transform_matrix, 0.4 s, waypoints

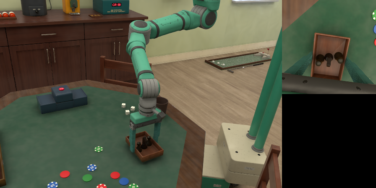R 301 643 794, 0 0 -100, 81 59 0, 104. Camera 257 1528 1503, 7 -88 -46, -99 -11 6
matrix: -0.593 0.805 -0.003 0.301 0.805 0.593 -0.001 0.643 0.001 -0.003 -1.000 0.794; gripper: 0.104

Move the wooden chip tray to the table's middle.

matrix: -0.593 0.805 0.003 0.440 0.805 0.593 0.000 0.614 -0.001 0.002 -1.000 0.796; gripper: 0.096
